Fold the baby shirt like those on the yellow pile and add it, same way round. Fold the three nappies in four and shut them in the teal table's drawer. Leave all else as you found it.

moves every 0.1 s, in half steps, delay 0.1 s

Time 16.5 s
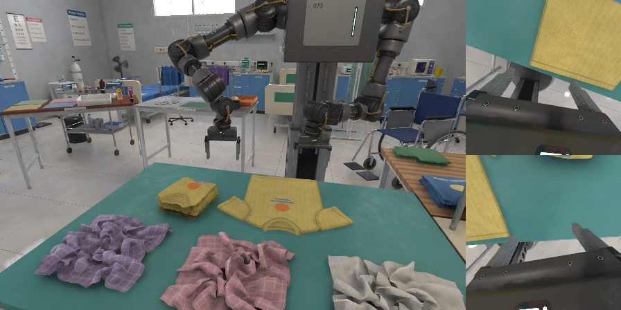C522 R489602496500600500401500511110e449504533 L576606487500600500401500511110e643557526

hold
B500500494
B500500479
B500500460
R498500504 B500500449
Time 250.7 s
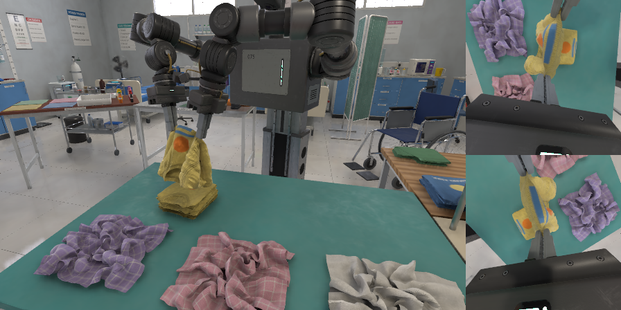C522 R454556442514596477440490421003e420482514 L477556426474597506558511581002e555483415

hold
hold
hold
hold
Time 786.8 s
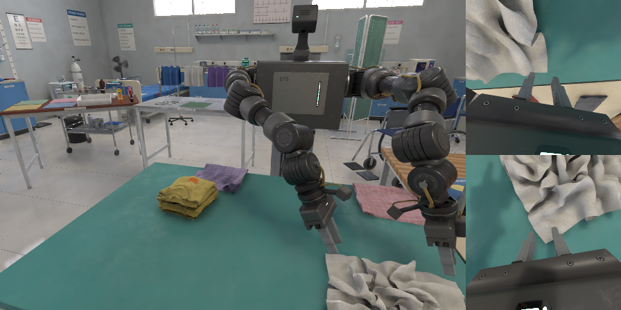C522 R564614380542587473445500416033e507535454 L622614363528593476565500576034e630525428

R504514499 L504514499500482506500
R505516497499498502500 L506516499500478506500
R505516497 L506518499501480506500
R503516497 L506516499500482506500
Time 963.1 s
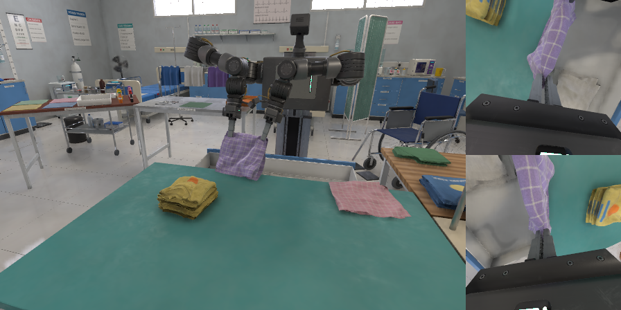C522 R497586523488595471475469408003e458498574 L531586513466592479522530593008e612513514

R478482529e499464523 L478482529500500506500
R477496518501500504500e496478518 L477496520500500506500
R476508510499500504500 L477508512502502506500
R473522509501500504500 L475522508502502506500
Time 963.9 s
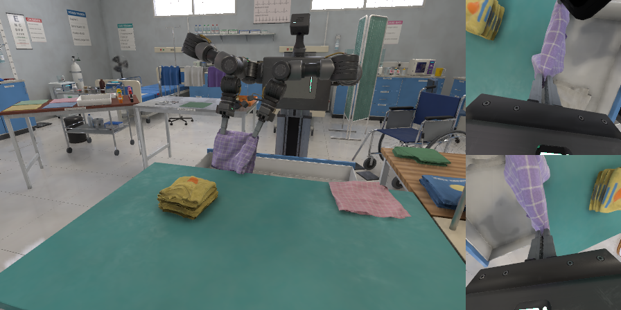C522 R488587530483595473476469408003e454495579 L522587521459589480521530593008e607516516

R479542507501500502500 L479542505501500504500
R485536505 L483536506501502504500
R489528504501500502500 L489528504
R494516502 L494516502499500503500
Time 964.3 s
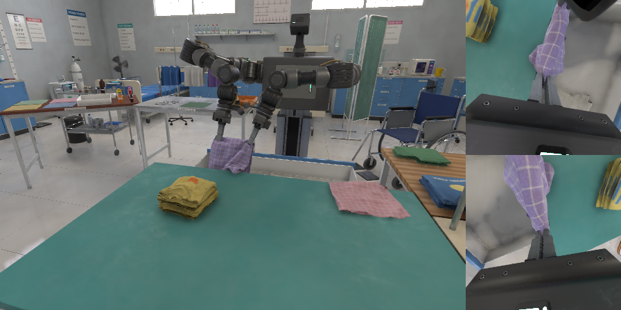C522 R483595531482595473476469408003e451501580 L518595522457588481520530593008e604523516

hold
hold
L503498501
hold
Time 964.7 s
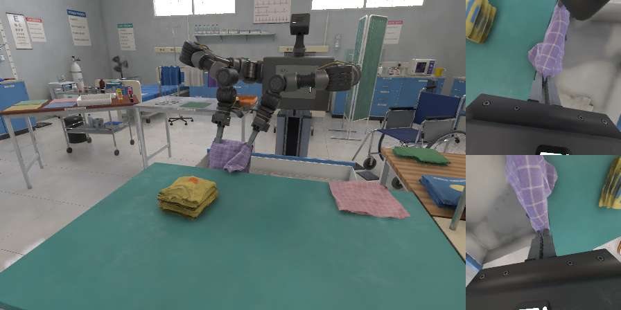C522 R483597532482595473476469408003e451503580 L517597522456588481520530593008e604525517

hold
hold
hold
hold
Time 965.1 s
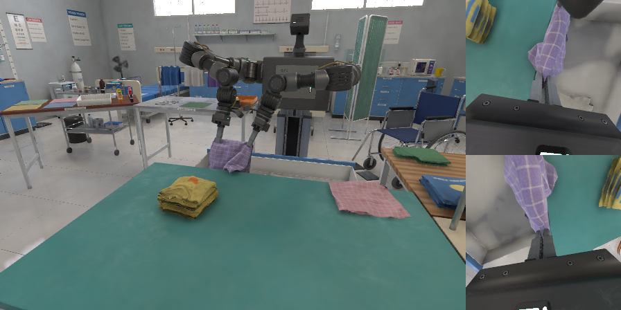C522 R483597532482595473476469408003e451503580 L517597522456588481520530593008e604525516

hold
hold
hold
hold
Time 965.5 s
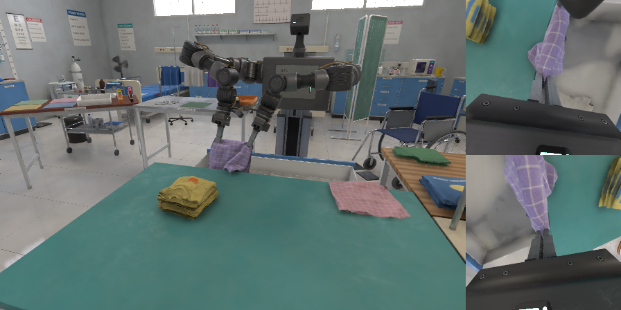C522 R483597532482595473476469408003e451503580 L517597522456588481520530593008e604525516

hold
hold
hold
hold
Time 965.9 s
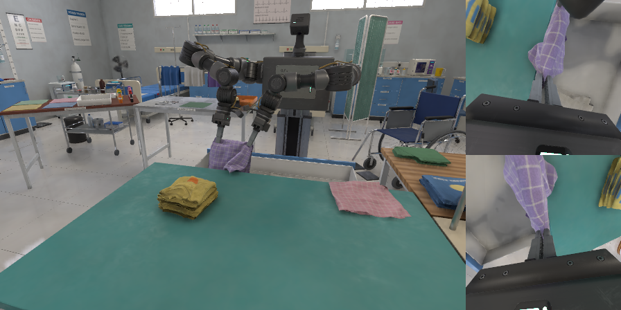C522 R483597532482595473476469408003e451503580 L517597522456588481520530593008e604525516

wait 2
R503496509 L503496508502500499500
R504490518502500499500 L506490517
R508486529 L508486529504500499500
R510484535504502499500 L510484535
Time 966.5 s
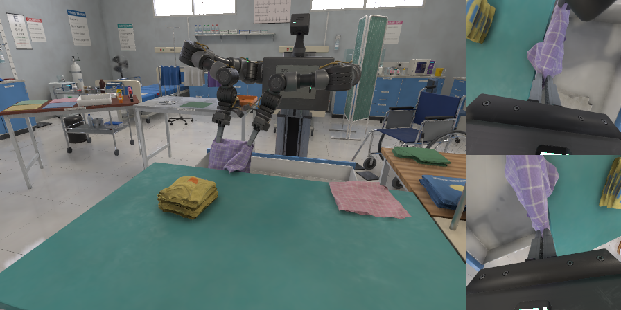C522 R483597533482595473476469408003e451502580 L517597523457588481520530593008e604524517

R510486537 L510486537504502499500
R510488535504500501500 L511486534
R510490528 L510490528
R508494523 L508494523502500499500
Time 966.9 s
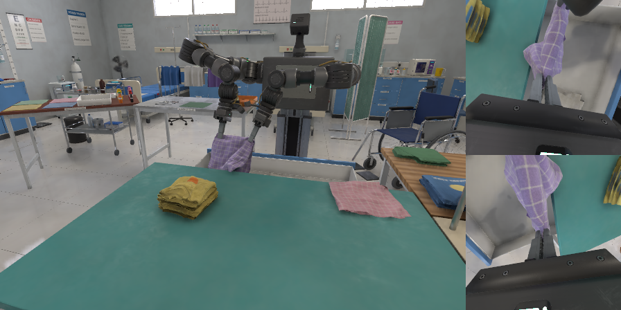C522 R485594539482595475475471408003e450500582 L519594530457589483521528594008e604523517

R503502516 L503502516
R502510512 L502510512500500500500
R503520508498500501500 L501520508498500501500e492508503
R502526506496500499500 L502526506496500501500e494510502
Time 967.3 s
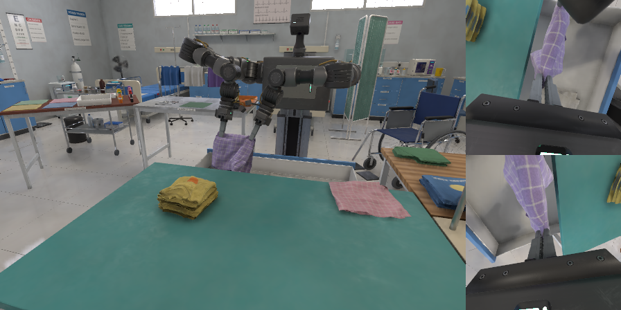C522 R486594543482595476476472407003e450499582 L520594533457589484521527594008e603523517

R501526504 L501526504496500501500
R501522502496500501500 L503522503496500501500
R501512502 L501512502
hold
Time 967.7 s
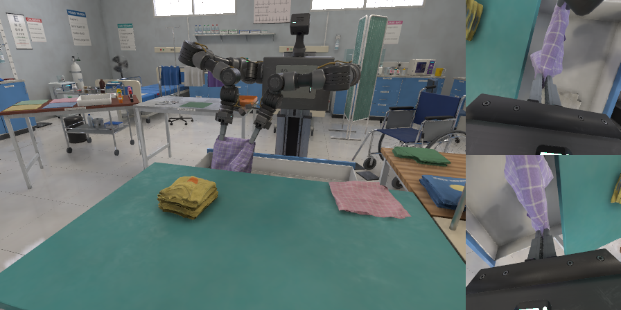C522 R486599544482595474476470408003e450503581 L520599534457588482521529593008e602525517

hold
R500500500 L501500502
hold
hold
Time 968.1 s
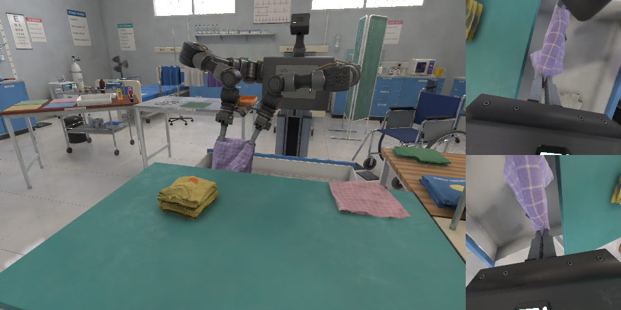C522 R486599544482595473476469408003e450503581 L520599534456588481520530593008e602525517

hold
hold
hold
hold
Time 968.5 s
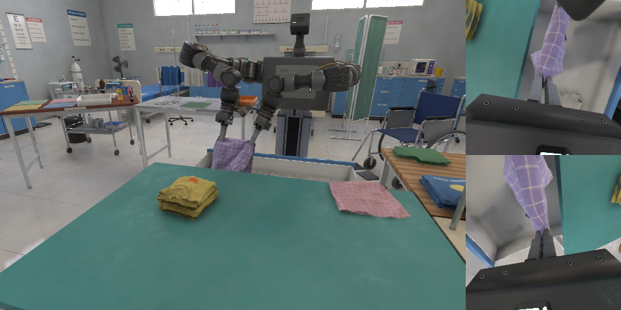C522 R486599544482595473476469408003e450503581 L520599534456588481521530593008e602525517

hold
hold
hold
R498502488498500501500 L498502488498498501500
R494506475 L494506475
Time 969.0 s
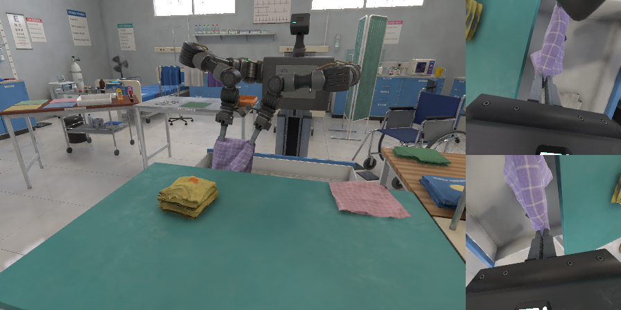C522 R486599544482595473476469408003e450503581 L520599534456588481521530593008e602525517

R489510461496500499500 L491510461496498499500
R487512454496500499500 L488512453
R485514450494500500500 L487514449496500499500
R485514448 L485516448496500501500
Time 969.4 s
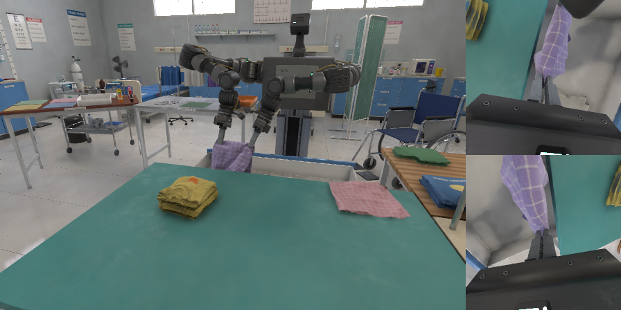C522 R484601536482594471476467409003e449506580 L518601527457588479520532593008e602527517

R487516449494498500500 L487518448494498500500
R488516453494498500500 L488518451494498502500
R490518463494500500500 L489516461494498502500
R490516472494500502500 L493516473494500502500
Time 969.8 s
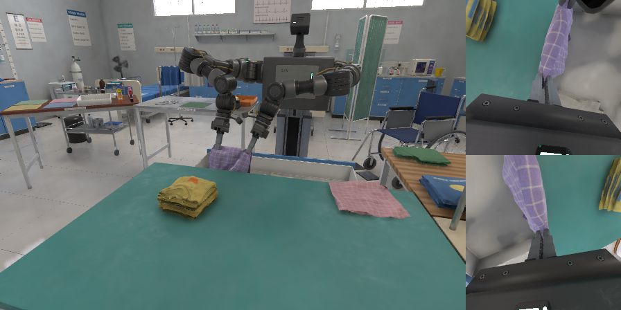C522 R481604527482593468476464410003e449510579 L516605517457587476519535592008e603529517

R496516480494500502500 L496516482
R498516488494500502500 L498516488496500501500
R499516492 L497516492496498501500
R498518494496500501500 L499518496494498502500
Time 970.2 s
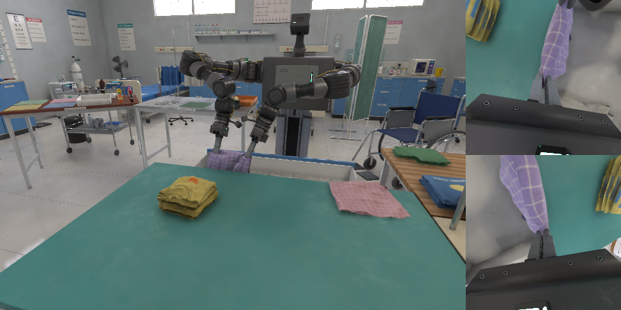C522 R480608524481592465477461411003e449513578 L515608514456586474519537591008e603532517

R499518496496500501500 L499518498e495504504
R499518498e501510497 L499518498e499504503
R501518504e498508501 L501516502
R503516509e498506501 L503516509
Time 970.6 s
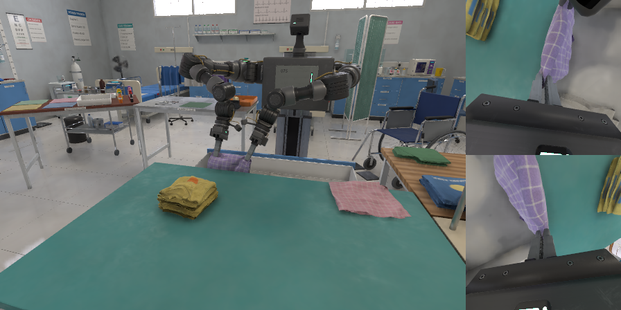C522 R480611523481591463477459412003e449516577 L514611513456585471518539590008e602533518

R506518519e495512504 L506518519499500498500
R509516527497498499500e494510506 L509516527
R510516535 L510518535499498496500
R511518539499500498500 L511518539
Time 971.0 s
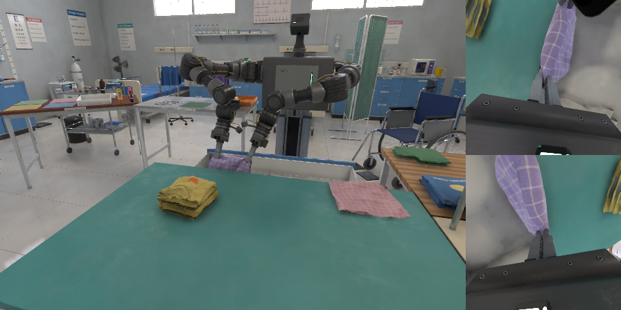C522 R481614527481591462477459412003e449518577 L516614517457585471518540590008e601535518

R512520540 L512520540499500496500
R512524540501500497500 L512522540499500496500
R512526540 L512526540501500496500
R512528540501498497500 L512528540501500496500
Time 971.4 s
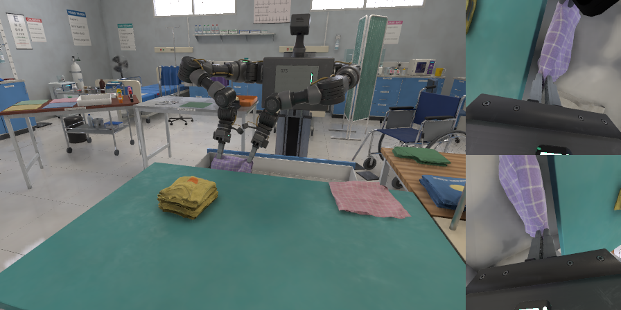C522 R483618534482591463477459412003e448520579 L518618524459586470518540590008e599538520

R512532542503500497500e491534510 L512532542503500495500
R512534542503500497500e486546515 L512534542503500495500
R512538542505500496500 L513538544504500494500
R513540544505498496500 L513540544506500494500
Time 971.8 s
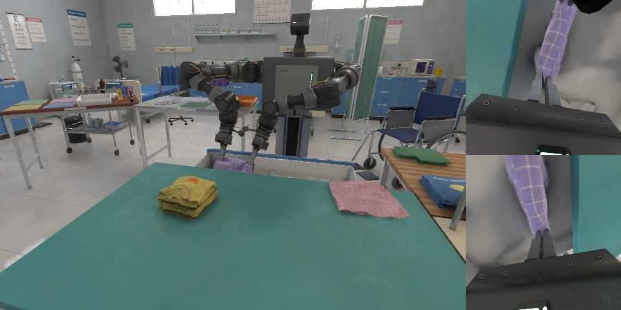C522 R486624542484592464476461411003e446526581 L520624532461588471519538590008e597542522

R510540543505500496500 L513540544506500494500
R513540544507500496500 L512540542506500494500
R512538542506500494500 L512540542506500494500e486522515
R512538540506498494500 L512538540506500494500
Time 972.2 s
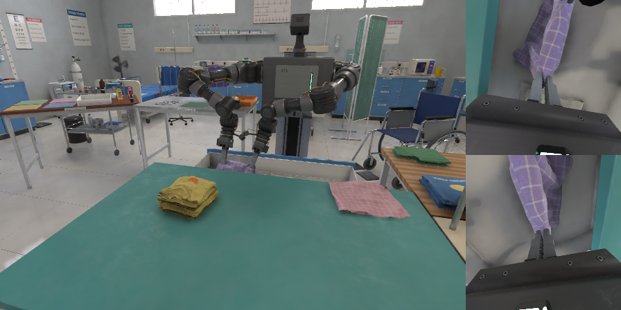C522 R488632550487594468475465410003e444534583 L522632540465590475521534592008e594547525

R512540540506500494500 L512540540506500494500
R511540539507500496500 L512540540506500494500
R511540539509500495500 L513540538508500493500
R510540537509498495500 L512538536508500493500
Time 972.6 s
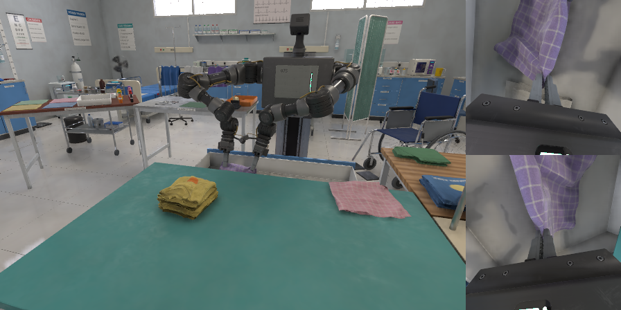C522 R490639557490595472474470408003e443540586 L524639548469592479522529593008e592552528

R511536534509500495500 L509536533508502493500
R508532531509500495500 L509532533509502495500
R508528529511500496500 L508528529511502494500
R507526527513500496500 L509524527513500494500
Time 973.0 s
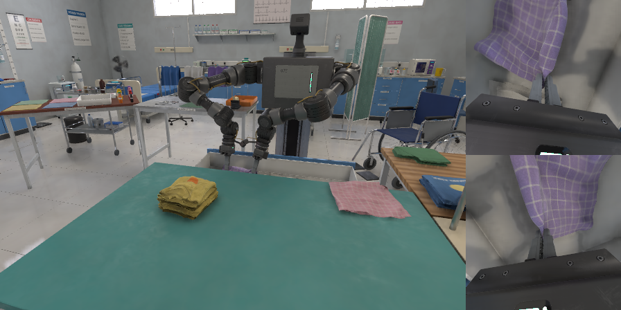C522 R491646563494597477474476406003e443545588 L526646554472595484524523594008e591557530

R508524525513500496500 L508524525513500494500
R508522523513500496500 L508522525513502496500
R508520523514500497500e504518499 L508520523513502496500
R507516521514500497500e504518501 L506516519513502496500
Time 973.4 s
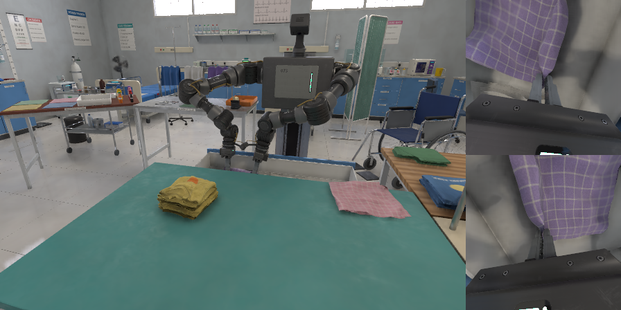C522 R493651568496599486473485405003e443548589 L527651559476597492526514596008e591561532

R505512515511500496500 L504512513511500496500
R501510510509500497500 L502510512508500497500
R502506506 L501506508506500498500
hold
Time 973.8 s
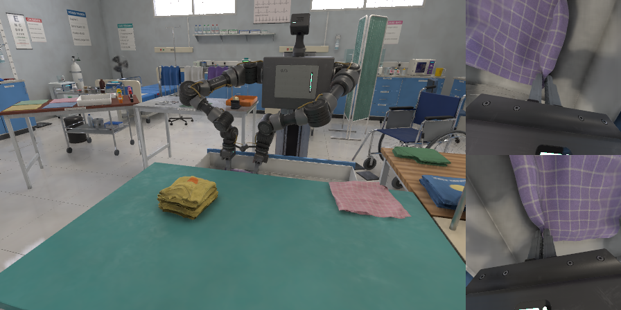C522 R494653571498600493473492404003e443550589 L528653561478598498526507596008e592563532

hold
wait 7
R500500500500500500510
R500500500500500500504
R500498500500500500509 L502500499500500500505
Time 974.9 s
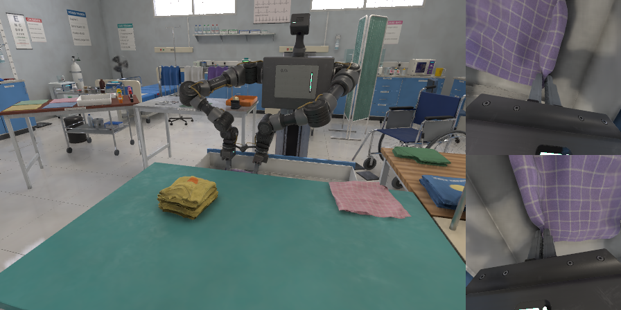C522 R494653571498600493473493404003e444550589 L528653562478598499526507596008e592563532

hold
L500498500
L500498500
R500500500500500500506 L500498500500500500506
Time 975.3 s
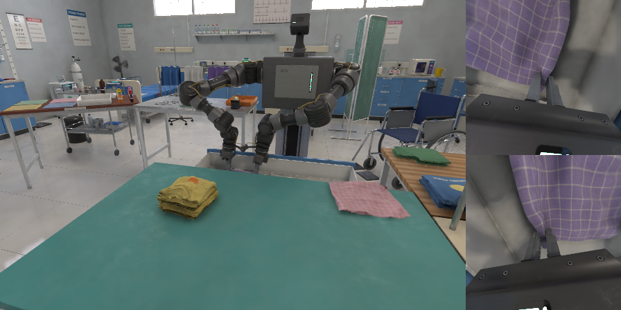C522 R494653571498600493473493404012e444550589 L528653561478598499526507596013e592563532

R501498502502500499500
R501498502504500499505 L501500502504500501504
R501498504508500497500 L501498504508502499500
R502498506510500499500 L502498506511502501500
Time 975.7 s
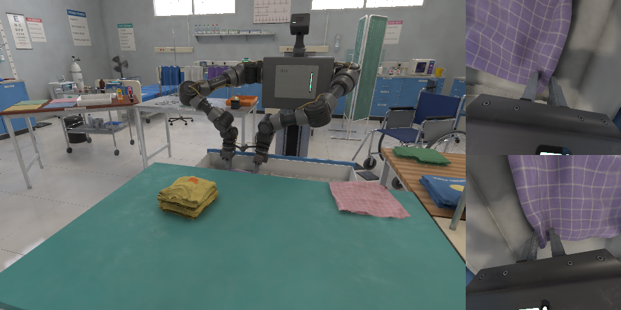C522 R494653571499600494473494404023e444550589 L528653562478598501526505596023e592563532

R503498508512500498500 L502498506513502500500
R503500509514500497500 L503500509515500499500
R503500514515500495500 L504500513516502499500
R506500517517500494500 L504500520519502500500e512504492
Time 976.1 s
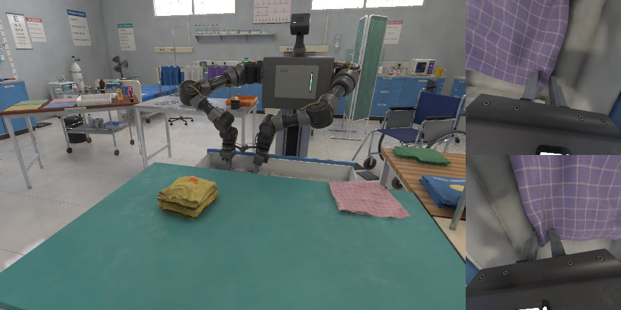C522 R494653573500600502473502404023e445549587 L529652563479597509527497596023e594564531

R505500521519500494500 L507500521519502500500
R508502523520500496500 L508502523521502499500
R508500523518500496500 L507500521520502502500
R506500519516500497500 L506500519518502502500
